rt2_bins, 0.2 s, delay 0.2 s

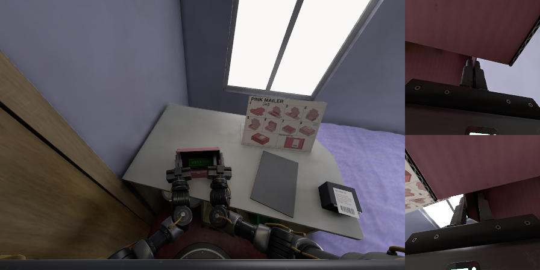R 566 -80 123, 100 -2 7, 2 100 6, 22. L 554 122 122, 99 14 7, -14 99 -6, 2. Base. Head 0 49. Camera 128 0 779, 66 0 -75, 0 -100 0

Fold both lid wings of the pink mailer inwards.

0 109 125 128 128 128 128 203 128 128 128 128 128 128 255 128 128 128 128 128
